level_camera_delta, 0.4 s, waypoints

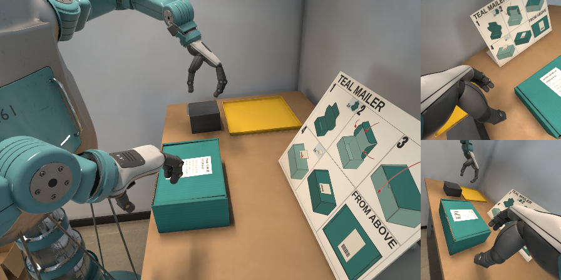R -132 316 372, -3 93 36, 75 -21 63, 70, tips 15 4 124, 21 89 125, 4 90 125. L -45 300 783, -25 93 -26, -97 -25 2, 59, tips 15 -10 125, 22 -84 126, 4 -84 125. Base. Camera 512, -5 52 86, 100 9 0

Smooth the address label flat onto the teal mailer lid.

R498494464501511503501t500499500i500500500m500500500 L500500500500500500501t500500500i500500500m500499500 B500500500
